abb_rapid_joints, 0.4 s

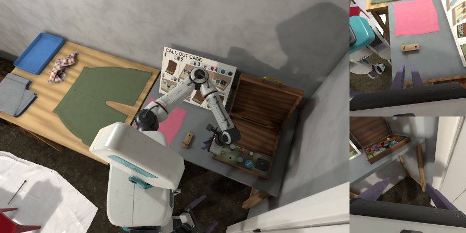R joints -34 40 -31 138 -4 -33 43, 300 -81 809, 65 51 -56, 36 -86 -37, 128. L joints 90 45 -101 114 104 -99 -136, 300 228 913, -40 19 -89, 42 91 0, 20. Torso joints 374. Base. Camera 229 -205 2114, -6 45 -89, 100 -3 -8
T_ROB_R: MoveAbsJ [-33.7,40.1,-30.7,137.7,-3.5,-33.4,43.2], vmax, fine, tool0;
T_ROB_R: g_MoveTo 128.0;
T_ROB_L: MoveAbsJ [90.4,45.5,-100.8,114.5,104.3,-99.4,-135.6], vmax, fine, tool0;
T_ROB_L: g_MoveTo 20.5;
Set_torso [373.5];
Set_base [0.0,0.0,0.0];

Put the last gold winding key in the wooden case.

T_ROB_R: MoveAbsJ [-33.7,39.9,-30.7,137.3,-3.6,-33.2,43.2], vmax, fine, tool0;
T_ROB_L: MoveAbsJ [89.3,56.9,-103.0,132.7,102.1,-97.5,-128.2], vmax, fine, tool0;
Set_torso [375.4];
